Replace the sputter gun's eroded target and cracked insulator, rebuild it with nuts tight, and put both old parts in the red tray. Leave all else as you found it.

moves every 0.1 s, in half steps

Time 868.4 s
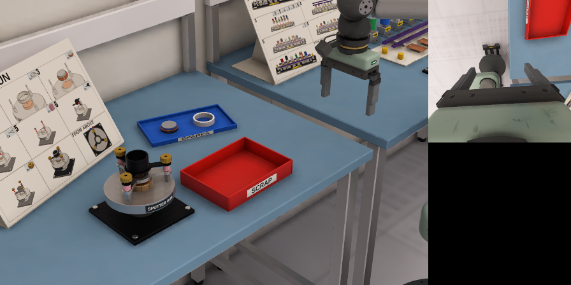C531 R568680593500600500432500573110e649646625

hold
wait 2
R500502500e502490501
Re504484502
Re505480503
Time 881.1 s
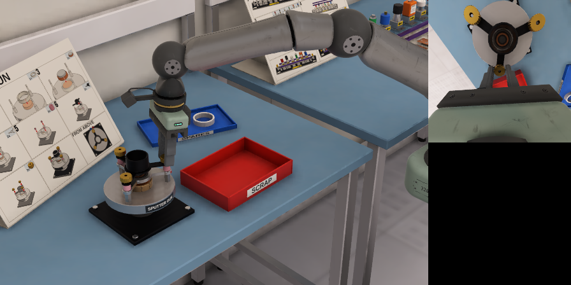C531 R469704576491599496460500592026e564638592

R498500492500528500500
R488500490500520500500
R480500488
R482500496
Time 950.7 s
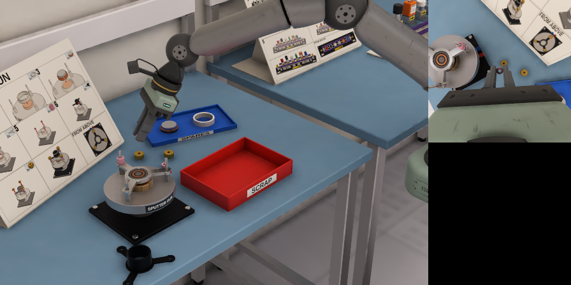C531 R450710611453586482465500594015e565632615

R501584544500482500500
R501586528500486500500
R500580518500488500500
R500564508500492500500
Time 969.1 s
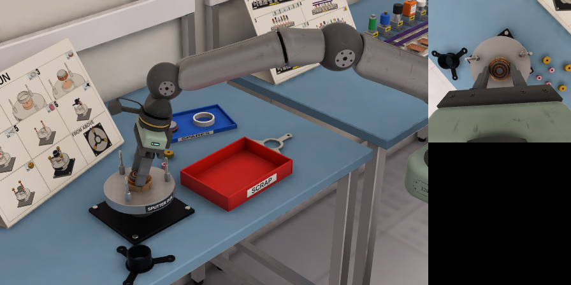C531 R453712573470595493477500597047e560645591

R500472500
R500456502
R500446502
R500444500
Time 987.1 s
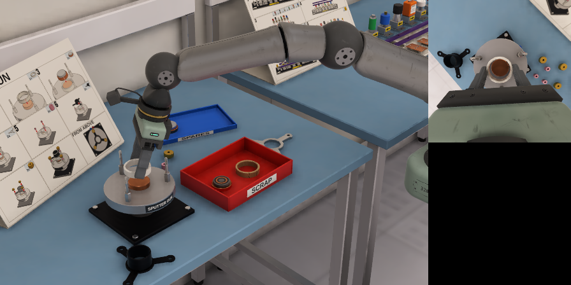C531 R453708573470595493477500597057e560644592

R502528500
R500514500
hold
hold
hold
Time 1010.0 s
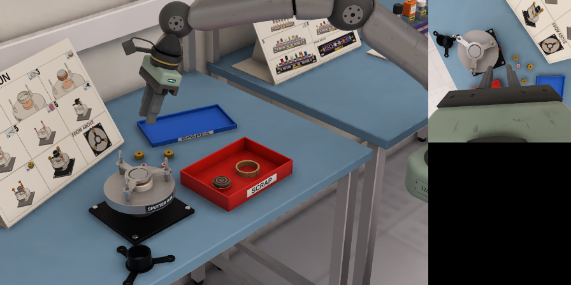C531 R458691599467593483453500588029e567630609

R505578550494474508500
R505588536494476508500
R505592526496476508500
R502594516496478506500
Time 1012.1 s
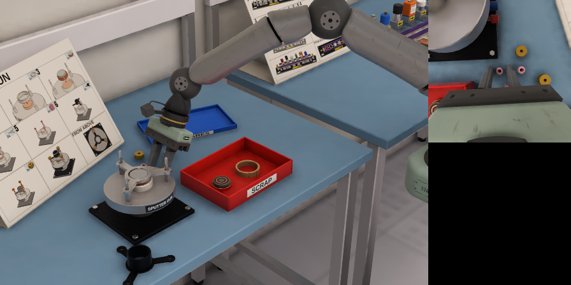C531 R459734607467588467429500571029e560643628

hold
R500500500500500500470
hold
hold
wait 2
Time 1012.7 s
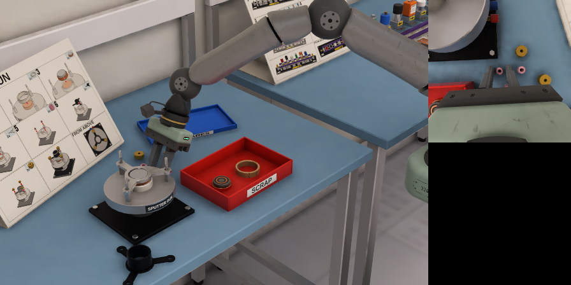C531 R459734607467588467429500571014e560643628

hold
hold
hold
R500486500500504500500
R500468498500508500500
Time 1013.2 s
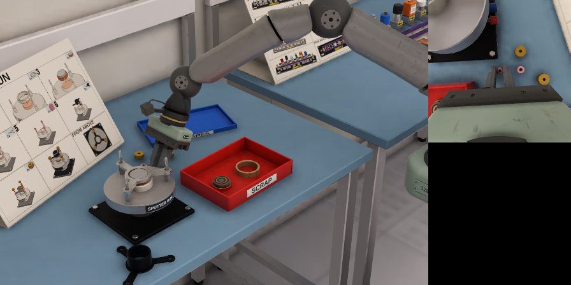C531 R459732607466588468431500572014e560642627

R498440496500512500500
R496420494500518500500
R492408488500524500500
R486404480500530500500
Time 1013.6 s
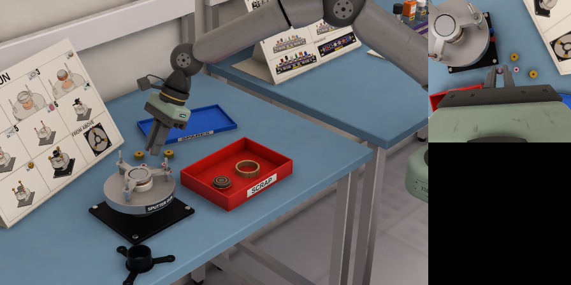C531 R458717606462588472440500580014e565633622

R479406468500532498500
R471412459500534500500
R461430445500532500500
R454450433500530500500
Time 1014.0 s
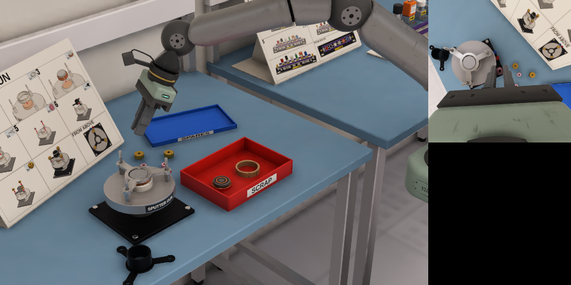C531 R450696595456588483465500594014e566631609

R452482433500524500500
R457504441500518500500
R471518465500512502500
R488520482500506502500
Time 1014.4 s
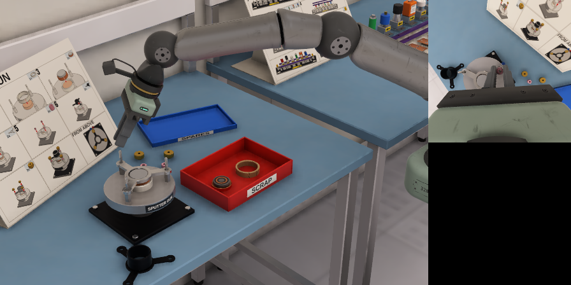C531 R443697584454588489477500597014e560642599

R498512496
hold
hold
hold
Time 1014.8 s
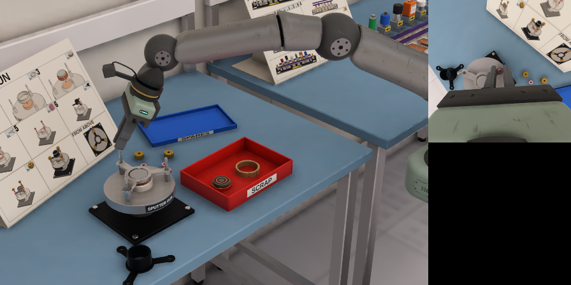C531 R442698584454588489477500597014e559643599

R500504500
R500508500500502500500
R500512500
R500512500500500500500
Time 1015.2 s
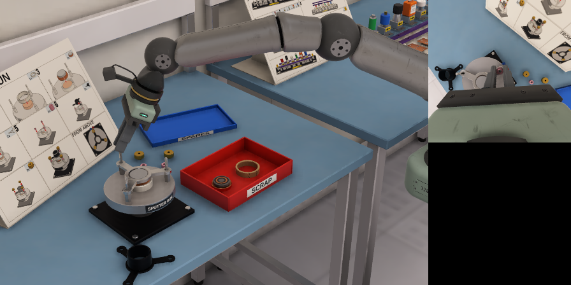C531 R443700584454588490478500598014e559643599

R500510500
R500508500
hold
R500502500
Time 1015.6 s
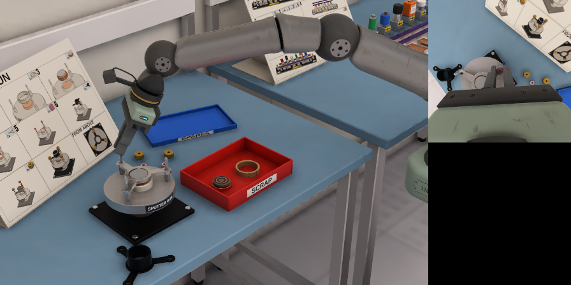C531 R442702584454588489478500597014e559643599

hold
hold
R500508500
R500516500
R500524500
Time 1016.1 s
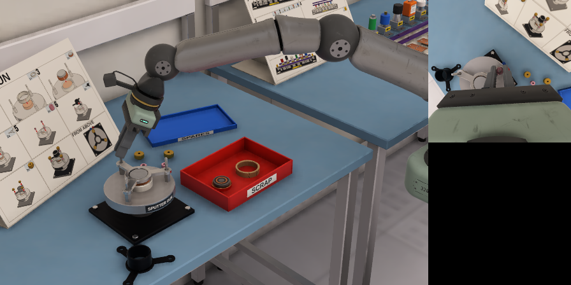C531 R442704584454588489478500597014e559643599

R500524500
R500520500
R500512500
R500506500
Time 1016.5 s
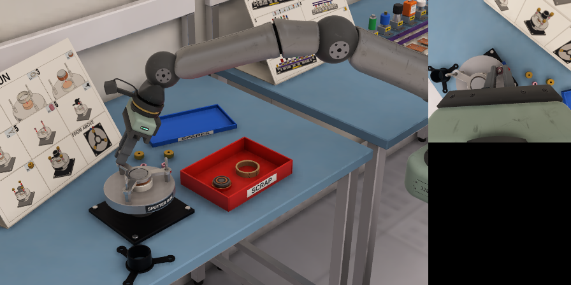C531 R442708584454588489478500597014e559644599

hold
hold
R500502500500500500515
hold
R500500500
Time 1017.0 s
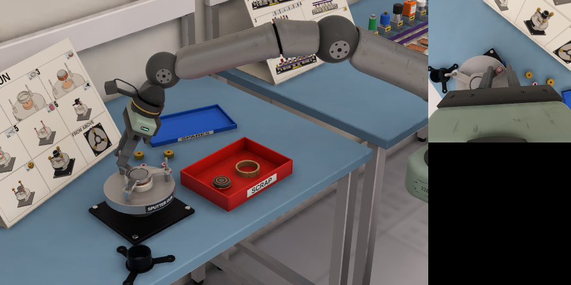C531 R442708584454588489478500597029e559644599

hold
R500492500
R500480500
R500460500
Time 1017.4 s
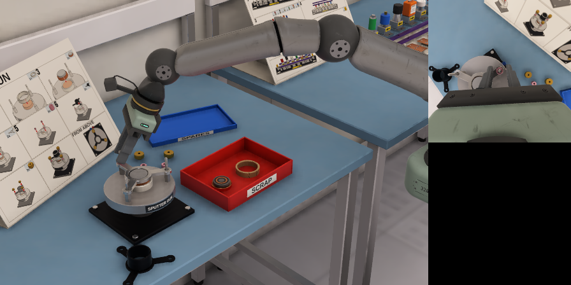C531 R442705584454588489478500597029e559643599

R500442500
R504444516500496500500
R509466540500494500500
R513494562500492500500
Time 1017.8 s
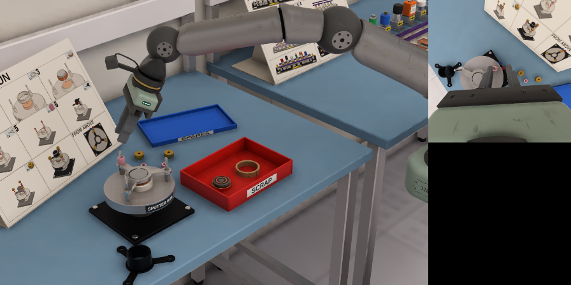C531 R443695588454588488475500597029e561640602

R520522576500488502500
R520546582498486502500
R520562580498484502500
R518572568500484502500
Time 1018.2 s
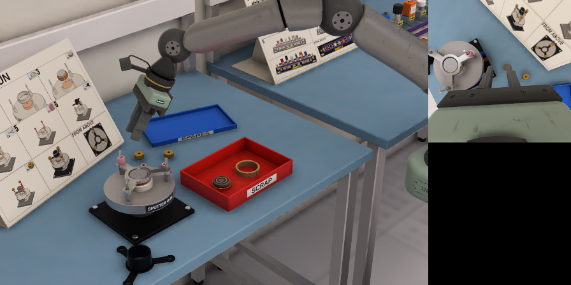C531 R448706607454587482464500593029e563635614

R515580558500484502500
R511582544500486500500
R507578530498490500500
R504562516498494500500
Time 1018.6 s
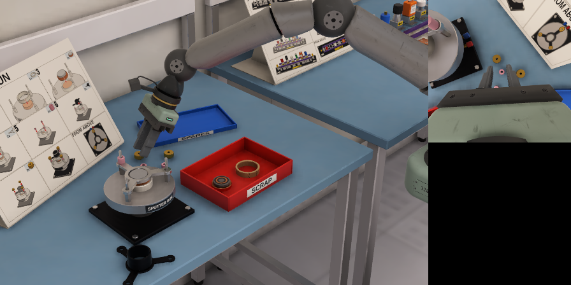C531 R450724616456587477455501589029e561640624

R502542508500496500500
R500522502
R500508500
hold
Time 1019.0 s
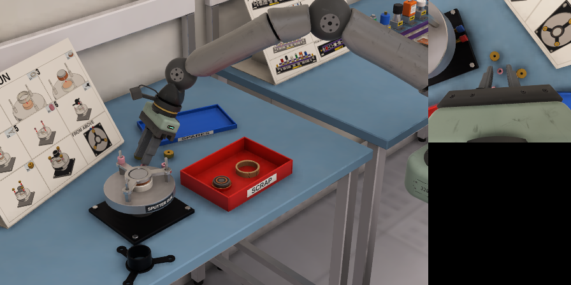C531 R450728616456587477454500589029e560642625

hold
R500508500
R500516500500498500500
R500522500
R500524500
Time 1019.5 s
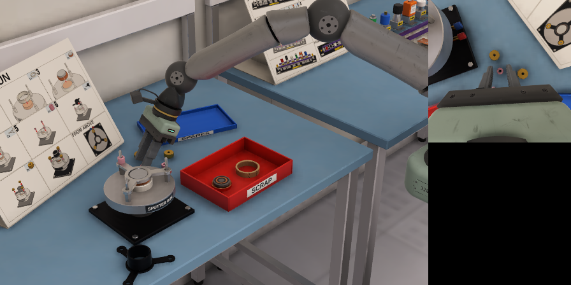C531 R450731616456587477453500588029e559644626

R500518500
R500512502
hold
R500502500
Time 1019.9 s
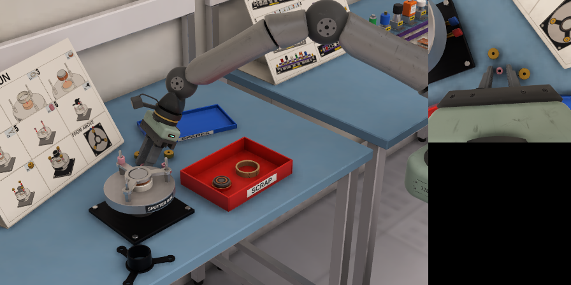C531 R450734616456587477453500588029e558645626

R500500498500500500471
R500500500
hold
hold
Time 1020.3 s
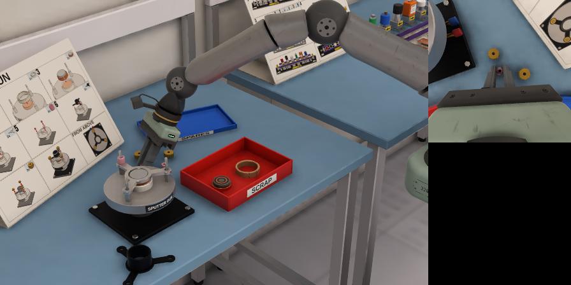C531 R450734616456587477453500588015e558645626

hold
hold
R500488500500502500500
R500472498500506500500
R500448494500512500500
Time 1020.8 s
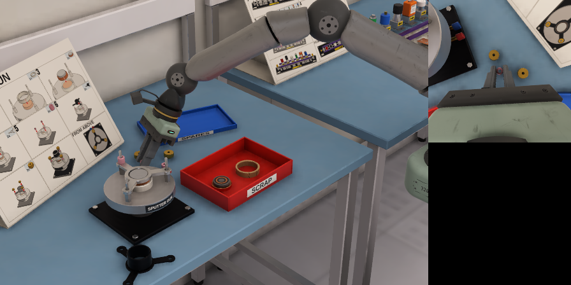C531 R450730616455587478456500590015e559643625

R500428488500516500500
R499418476500520500500
R499414466500524500500
R499418454502526500500
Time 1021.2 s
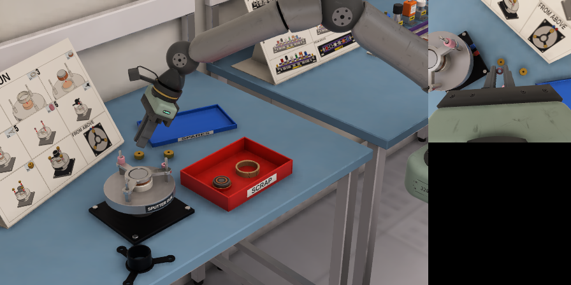C531 R450711610452587486472500596015e564634616

R499424446502528500500
R496434434500532500500
R496442426500532500500
R496452418500532500500
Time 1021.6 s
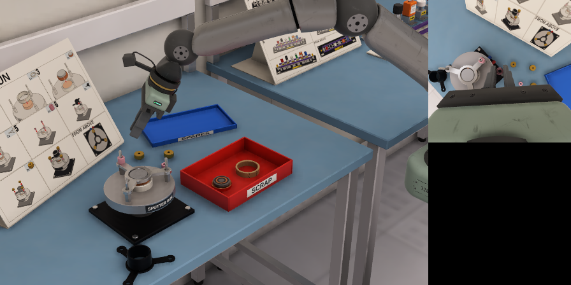C531 R450697595450587497495500600015e568630601

R496462414500532500500
R498474410500530500500
R498482408500530500500
R496494406500528500500
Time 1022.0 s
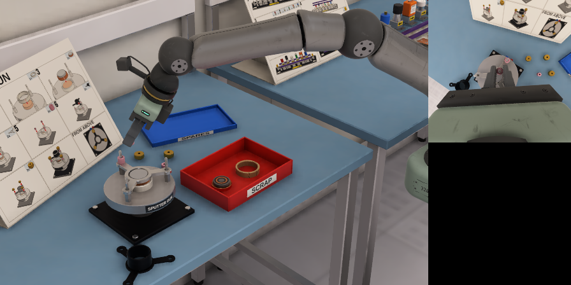C531 R449691575451587509519500598015e568635585

R496506408502524500500
R496518422500518500500
R497526440500514500500
R497528468500510500500
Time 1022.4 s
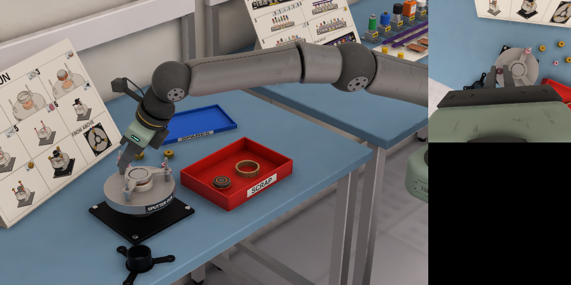C531 R449696559453587516532500595015e563649575

R500524486
R500512496500502502500
hold
R500500500500500500500
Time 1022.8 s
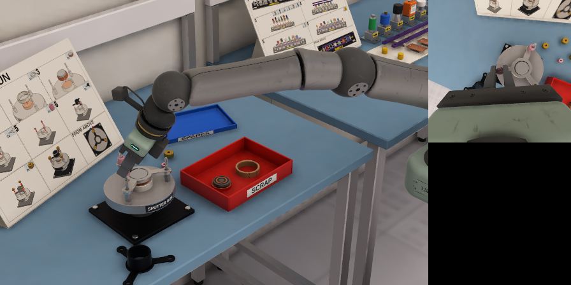C531 R449698558453586517533500594015e563651573

hold
hold
hold
R500504500
R498508500
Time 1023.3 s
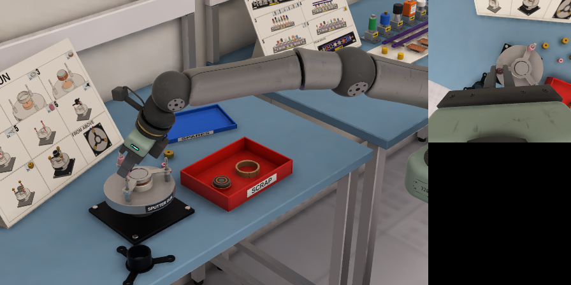C531 R449699558453586517533500594015e563651573

R498510500
R500510500
R502510500
R500510500
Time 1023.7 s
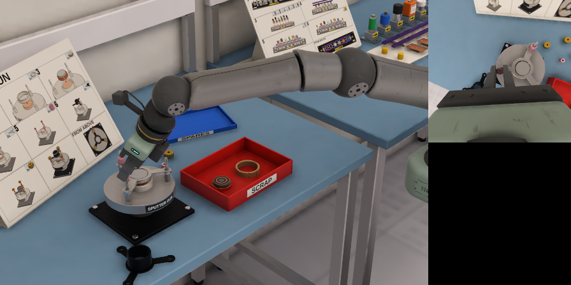C531 R448701558453586517533500594015e563651573

hold
R500502500
hold
hold
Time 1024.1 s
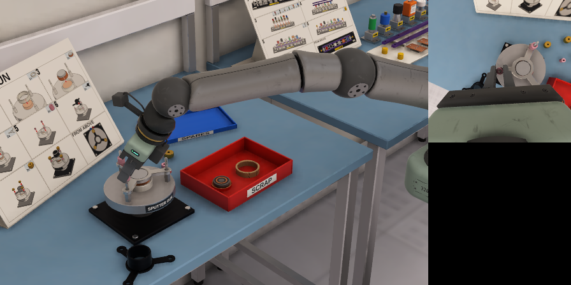C531 R448702558453586517533500594015e563651573

R500508500
R500516500
R500524500
R500526500
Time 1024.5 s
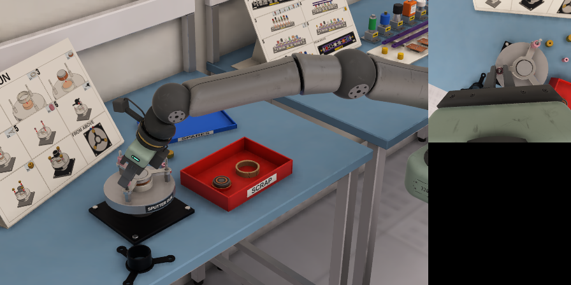C531 R448706559453586517533500594015e563652572

R500520500
R500512500
R500506500
hold
hold
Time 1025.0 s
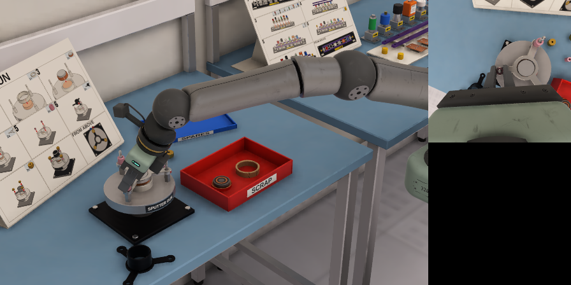C531 R448708558453586517533500594015e563652572

R500502500500500500514
hold
hold
hold
R500492500
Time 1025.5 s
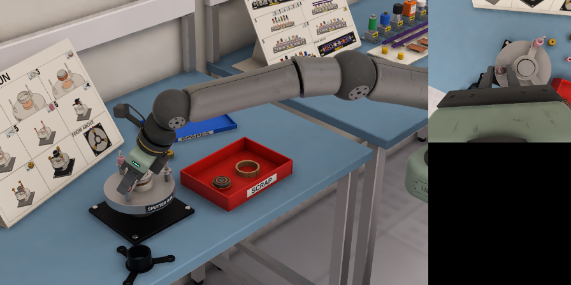C531 R448708559453586517533500594029e563652572

R500482500
R500462500
R500442502500498498500
R504434514498496496500
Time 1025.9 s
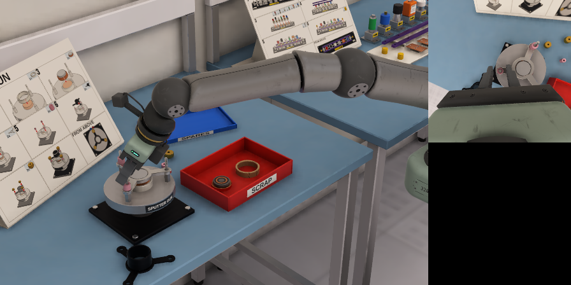C531 R448700558453587517533500595029e563651573

R511442536498492494500
R515458558498486492500
R520480580498484490500
R524498591496482486500
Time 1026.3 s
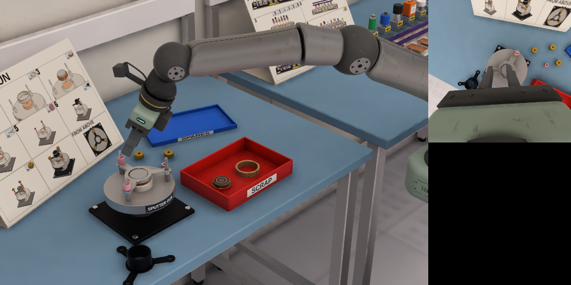C531 R452691571457590511524500597029e566640581

R526510591496480486500
R524522591498478484500
R522530588500478484500e495488550
R522538586500476482500e491498546
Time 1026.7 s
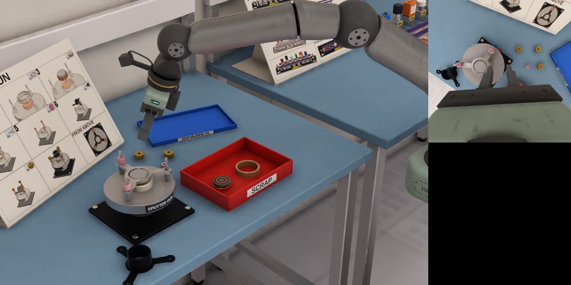C531 R457695591466594503507500600029e567633594

R522544580500476482500
R520554578500478484500
R520564572502478484500
R517570562502478484500
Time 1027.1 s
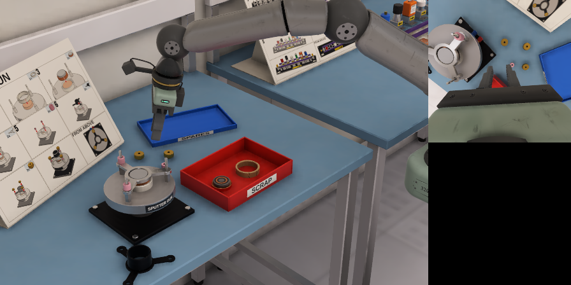C531 R462707608479598498489500599029e563635604

R513578552502482486500
R511578540502484490500
R507570526502486492500
R504556514502492494500
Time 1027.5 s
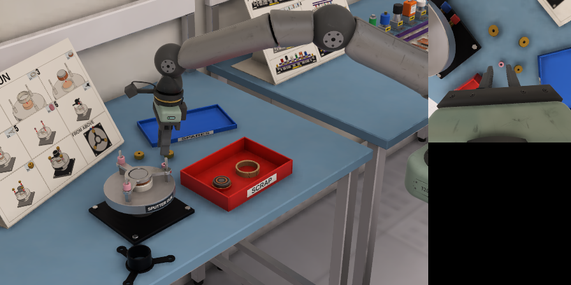C531 R464723617488599497476500597029e558643609

R502538504502494496500
R500518500
R500508500
hold
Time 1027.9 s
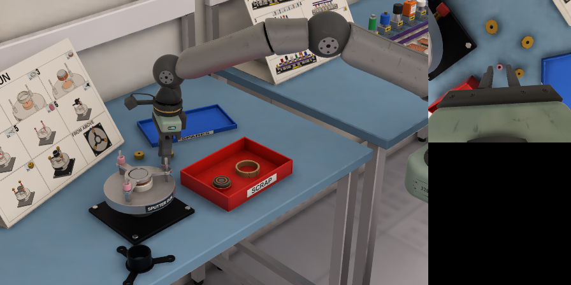C531 R464729618490599497474500596029e557646610

hold
hold
R498508500
R498516500
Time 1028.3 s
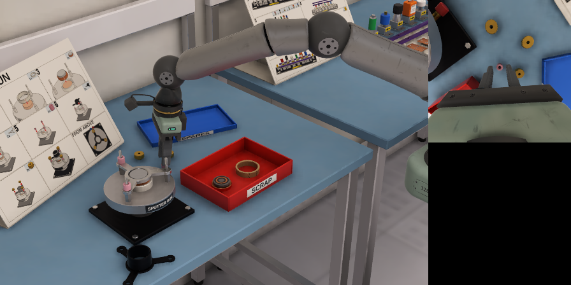C531 R464730618490599497474500596029e557646610

R498522500
R500522500
R500518500
R500512500
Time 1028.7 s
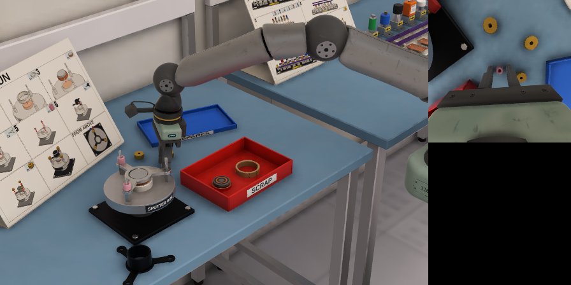C531 R464734618489599497474500596029e556648610

hold
hold
R500500500500500498471
hold
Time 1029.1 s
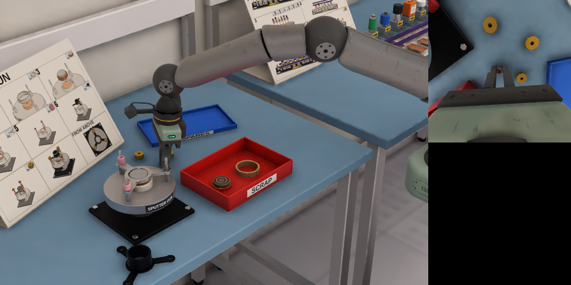C531 R464735618490599497474500596014e555649610

R500500502500500500500
hold
R500500500
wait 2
R500488500
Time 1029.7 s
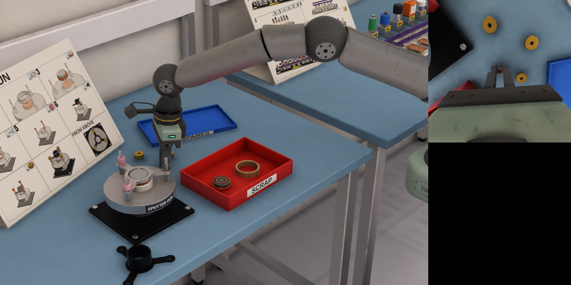C531 R464735618490599497474500596014e555648610

R500470498500502500500
R502444492500506500500
R502426484500508500500
R503414472500510500500
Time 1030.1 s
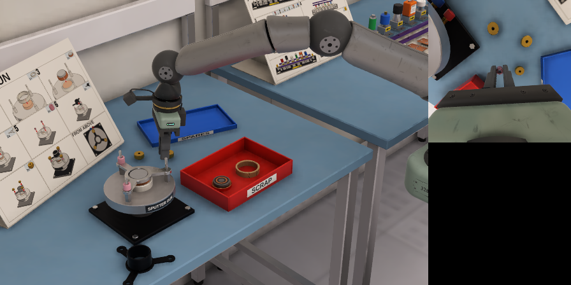C531 R464723616490599498477500597014e558644609

R505416460500512500500
R507418448500514500500
R507424438500516498500
R508436428500514498500
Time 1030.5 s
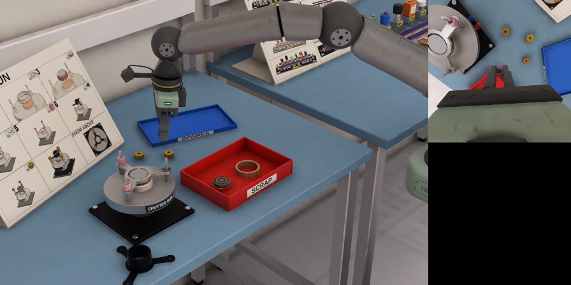C531 R465707607489599499487500599014e562638603

R508446420500514500500
R510456414500514500500
R510470412500512500500
R510492420500510500500
